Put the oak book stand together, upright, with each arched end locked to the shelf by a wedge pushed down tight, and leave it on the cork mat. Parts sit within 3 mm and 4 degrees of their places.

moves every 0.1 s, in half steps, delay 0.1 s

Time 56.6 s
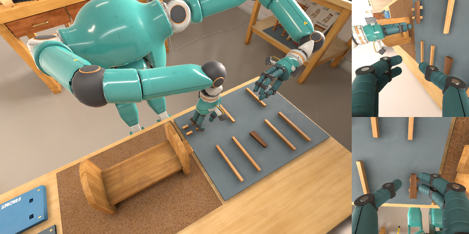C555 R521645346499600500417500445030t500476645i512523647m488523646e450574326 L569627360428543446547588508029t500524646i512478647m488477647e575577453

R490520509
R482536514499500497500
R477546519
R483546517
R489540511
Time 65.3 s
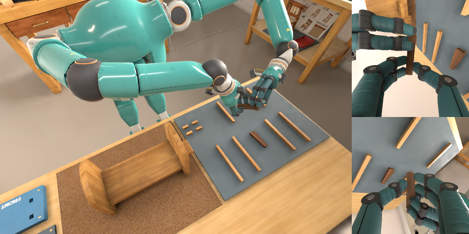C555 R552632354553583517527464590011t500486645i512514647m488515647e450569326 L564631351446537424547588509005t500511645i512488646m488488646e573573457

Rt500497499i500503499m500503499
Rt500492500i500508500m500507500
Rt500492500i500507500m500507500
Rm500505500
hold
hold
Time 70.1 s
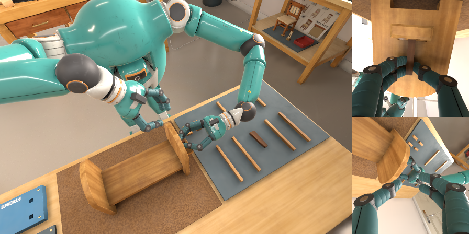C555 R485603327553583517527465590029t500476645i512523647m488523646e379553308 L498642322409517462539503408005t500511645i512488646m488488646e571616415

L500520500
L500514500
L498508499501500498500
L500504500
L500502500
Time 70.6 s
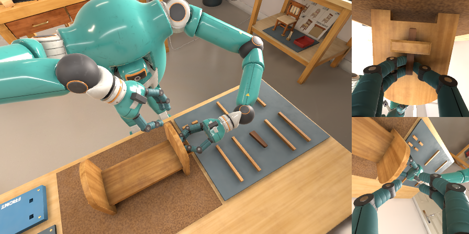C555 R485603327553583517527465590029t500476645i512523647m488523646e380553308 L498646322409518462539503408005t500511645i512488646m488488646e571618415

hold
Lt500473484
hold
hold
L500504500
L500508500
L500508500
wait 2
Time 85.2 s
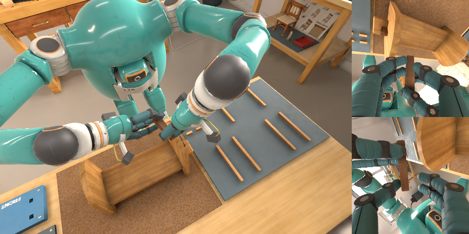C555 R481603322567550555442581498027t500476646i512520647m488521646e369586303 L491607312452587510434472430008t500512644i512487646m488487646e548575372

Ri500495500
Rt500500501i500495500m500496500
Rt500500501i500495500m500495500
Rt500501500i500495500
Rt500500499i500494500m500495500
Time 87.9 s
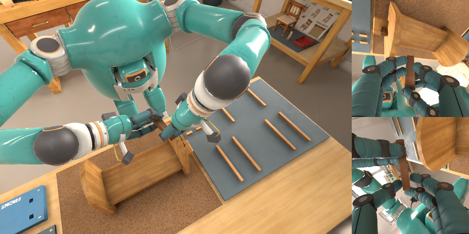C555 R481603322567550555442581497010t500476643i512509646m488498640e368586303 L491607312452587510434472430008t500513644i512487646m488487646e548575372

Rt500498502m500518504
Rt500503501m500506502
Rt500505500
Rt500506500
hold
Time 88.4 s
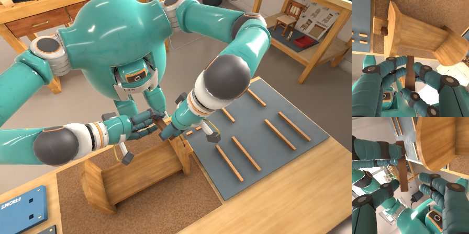C555 R481604322567550555442581498033t500473646i512522647m488523646e369586303 L491607312452587510434472430008t500513645i512487646m488487646e548575372

hold
R500498500498500499500
R501498498499498497500
R501496492498496495500t500501500
R501496486495494491500
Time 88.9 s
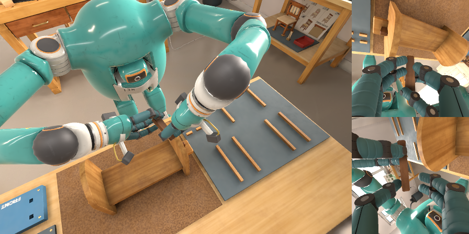C555 R481603322567550555442582497029t500476646i512522647m488522646e369586303 L491607312452587510434472430008t500513645i512487646m488487646e548575372

R500494485495492491500
R501492487497492492500
R501494492498494495500
hold
R500500500498500499500
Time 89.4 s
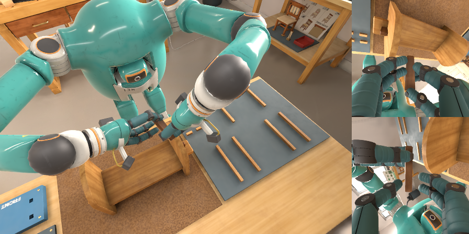C555 R481602318567547557448585490028t500477646i512522647m488522646e370588303 L491607312452587510434472430008t500513645i512487646m488487646e548575372

hold
hold
R502498501506506507500t500505500i500495500m500496500
R503496503513510511500
R503496503510506508500t500505500i500495500m500496500
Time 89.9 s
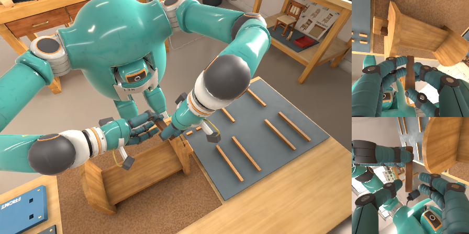C555 R481601318567548557447584492026t500478646i512521647m488521646e370587303 L491607312452587510434472430008t500513645i512487646m488487646e548575372

R501498503503502503500t500505500i500495500m500496500
Rt500505500i500495500m500496500
Rt500505500i500495500m500496500
Rt500505500i500495500m500496500
Rt500501500i500495500m500496500
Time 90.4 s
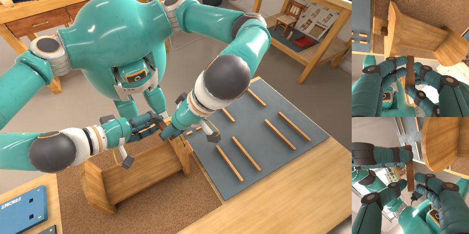C555 R482601319567548557444582497012t500486646i512514647m488515646e370587303 L491607312452587510434472430008t500513645i512487646m488487646e548575372

Ri500500499m500496500
Rt500503499i500498499m500499500
Rt500515494i500490496m500493497
Rt500526487i500481492m500484493
Rt500531480i500475487m500477488
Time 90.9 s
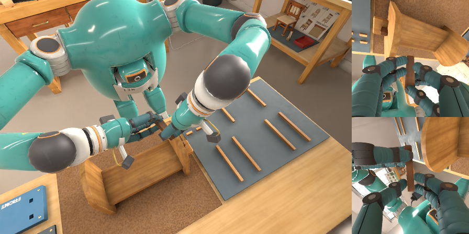C555 R482601319567548557444583497008t500487646i512513647m488513647e370587303 L491607312452587510434472430008t500513645i512487646m488487646e548575372

Rt500530481
Rt500529482i500475487m500477488
hold
Lt500480490i500518492m500519491
Lt500493498i500506498m500507498
Lt500501500i500499500m500499500
Lt500502500i500498500m500498500
Lt500503500i500497500m500497500
Lt500503500i500496500m500496500
Lt500508500i500493500m500493500
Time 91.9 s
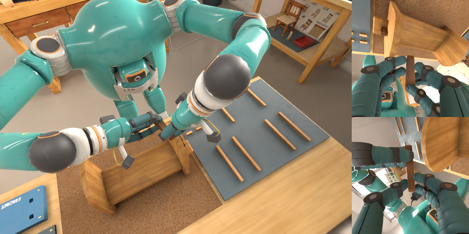C555 R482601319567548557444582497005t500490645i512512646m488512646e370587303 L491607312452587510434472430014t500516645i512485646m488485646e548575372

hold
Lt500505500i500495500
hold
Lm500499500
L503494499
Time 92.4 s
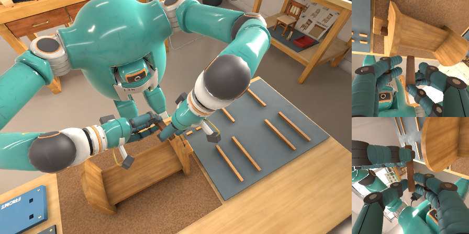C555 R482601319567548557444582497005t500490645i512512646m488512646e370587303 L491607312452587510434472430029t500524645i512477646m488478646e548575372

L507488498
L514472497
L522460498
R500494500502502501500 L535452505
R499486497504504501500e497488501 L545454516
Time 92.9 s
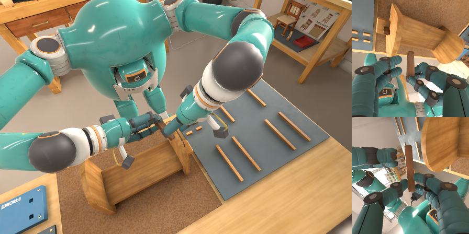C555 R482601319567548557443582497005t500490645i512512646m488512646e370587303 L495600311452587510434472430030t500524645i512477646m488477646e547572372

R487470490511508504500e485480505 L556468537
R471458482519512507500 L560484556
R446460468524516510500 L549496551
R425472455527518513500 L529502535
R412486446528518511500 L513502516
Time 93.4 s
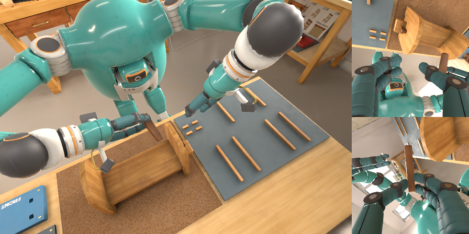C555 R473592314570544556439578516005t500490645i512512646m488512646e364582305 L509594322452587510434472430030t500524645i512477646m488477646e556570382

R408496444528518511500
R410500445530516512500 L500500500
R411500448530516512500e452486530
R410500445530516512500e456484530
R408502444530516512500e467488524
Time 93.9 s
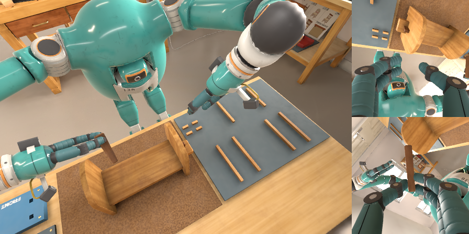C555 R448591299576536555437563546005t500490645i512512646m488512646e348580313 L509594323452587510434472430030t500524645i512477646m488477646e558570384

R410506445532514512500e475494520
R411508448532514512500
R418524453530514512500t500528483m500476488
R427542456531512510500
R444566467532512511500
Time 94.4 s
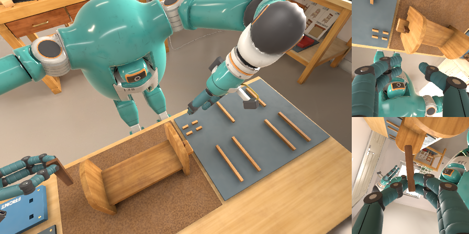C555 R425594285580528553440539570005t500490645i512512646m488512646e341578319 L509594323452587510434472430030t500524645i512477646m488477646e558570384

R465588480532512511500
R484602492532512511500
R496604499532512511500
R507600505530510512500
R517590511524508510500
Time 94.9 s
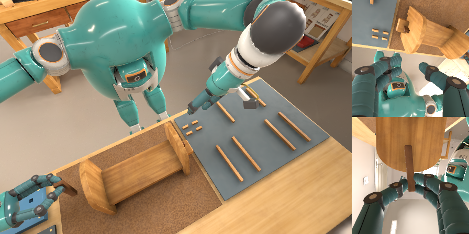C555 R418619281584520551446510584005t500490645i512512646m488512646e340587318 L509594323452587510434472430030t500524645i512477646m488477646e558570384

R520566510517506507500e509526493
R518538509e509510493
R510516506502500501500
hold
hold
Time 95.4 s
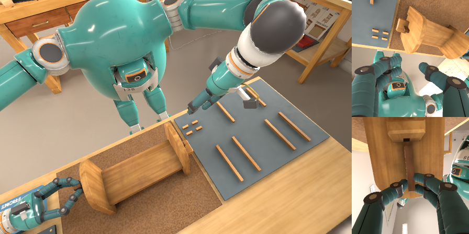C555 R422631283584517551448499586005t500490645i512512646m488512646e343593316 L509594323452587510434472430030t500524645i512477646m488477646e558570384

hold
R508502501500498500500
R514508503503496499500
R516514504503494499500
R513518505503494499500
R509516504
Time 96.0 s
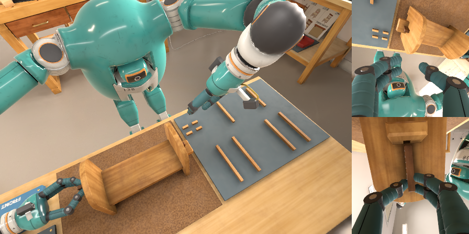C555 R424633284583516553446498584005t500490645i512512646m488512646e345595315 L509594323452587510434472430030t500524645i512477646m488477646e558570384

R504514501500500500500
hold
Ri500475488m500475487
hold
hold
R500510500
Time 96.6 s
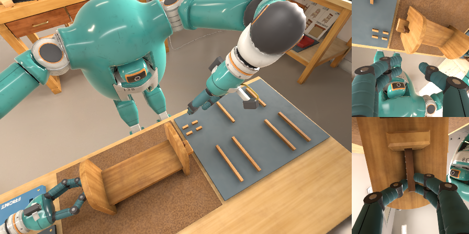C555 R426636284582516554445498584005t500490645i512512646m488512646e346598314 L509594323452587510434472430030t500524645i512477646m488477646e558570384

R500520500499500502500
R500524500
R500524500499500502500
R501524503
R502522501499500502500
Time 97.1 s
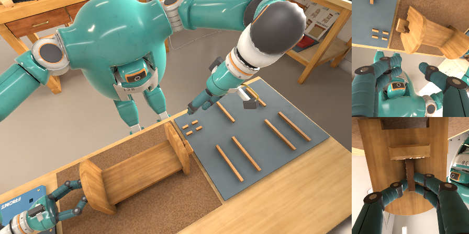C555 R426640284582517554445498584005t500490645i512512646m488512646e347600314 L509594323452587510434472430030t500524645i512477646m488477646e558570384

R502514501
R502508501
hold
R500502500
hold
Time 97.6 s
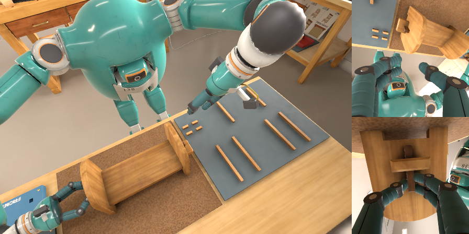C555 R426644285582517554445497584005t500489645i512512646m488512646e348602314 L509594323452587510434472430030t500524645i512477646m488477646e558570384

hold
hold
R500504500
R500508500
R500508500
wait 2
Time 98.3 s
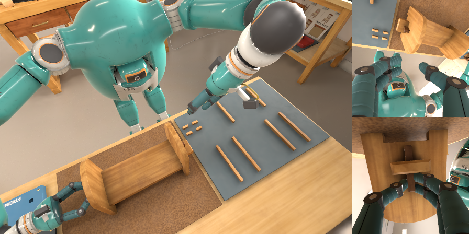C555 R426645285582517554445497584005t500490645i512512646m488512646e348602314 L509594323452587510434472430030t500524645i512477646m488477646e558570384

hold
R500502500
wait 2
Rt500515493i500487495m500487494
Rt500501500i500499500m500499500
R500500500t500499500i500501500m500501500
Rt500498500i500503500m500503500
Rt500497499i500503499m500503499
Rt500491500i500508500m500508500
Rt500489500i500508500m500509500
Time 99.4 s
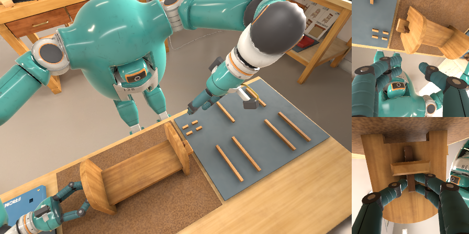C555 R426645285582517554445497584012t500486645i512515647m488515646e348602314 L509594323452587510434472430030t500524645i512477646m488477646e558570384

Rt500492500m500506501
hold
Rt500497500
hold
hold
R498496499
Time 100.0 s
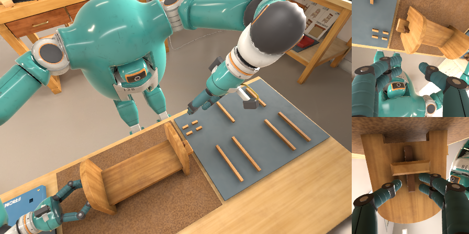C555 R426645285582517554445497584030t500475645i512523647m488523647e348602314 L509594323452587510434472430030t500524645i512477646m488477646e558570384

R495492496
R488482493t500500501
R481466488t500501500
R471448486
R463430490
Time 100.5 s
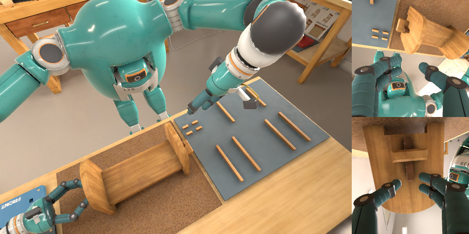C555 R423639283582517554445497584031t500475646i512523647m488523647e347600314 L509594323452587510434472430030t500524645i512477646m488477646e558570384

R459418495
R455414500
R454414501
R456416502
R463430501
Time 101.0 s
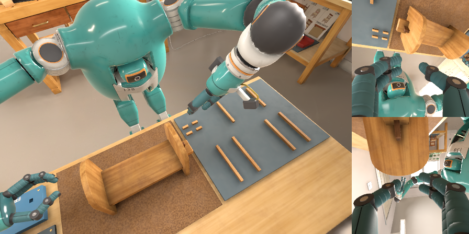C555 R411617282582518554445498584030t500476645i512523647m488523647e340588318 L509594323452587510434472430030t500524645i512477646m488477646e558570384

R474452501
R485474500
hold
hold
hold
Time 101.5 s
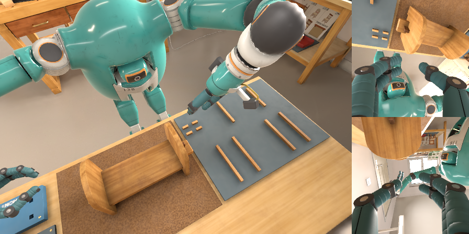C555 R406608282582518554445498584030t500476645i512523647m488523647e337583321 L509594323452587510434472430030t500524645i512477646m488477646e558570384

hold
hold
hold
hold
hold
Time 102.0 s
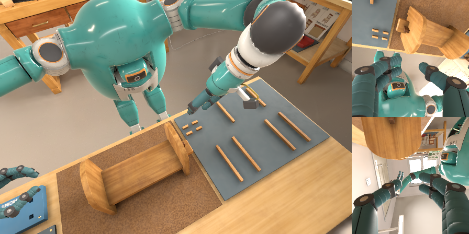C555 R406608282582517554445498584030t500476645i512523647m488523647e337583321 L509594323452587510434472430030t500524645i512477646m488477646e558570384

hold
hold
hold
hold
hold
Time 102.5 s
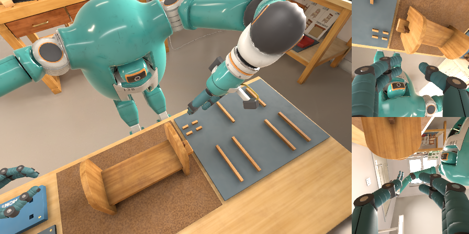C555 R406608282582517554445498584030t500476645i512523647m488523647e337583321 L509594323452587510434472430030t500524645i512477646m488477646e558570384

done
